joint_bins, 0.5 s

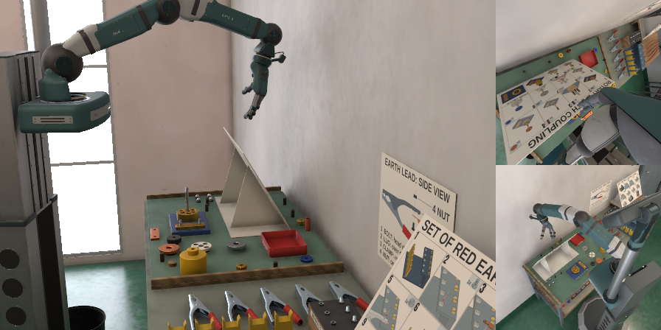R joints -25 58 52 91 87, 573 277 384, -54 41 -74, 17 -80 -57, 96, tips 15 -12 123, 21 106 124, 4 106 125. Torso joints 863. Base. Camera 670 -1696 685, -5 97 -25, 100 5 -1

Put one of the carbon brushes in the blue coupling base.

126 134 120 135 134 255 128 128 128 128 128 128 128 128 128 128 128 128 128
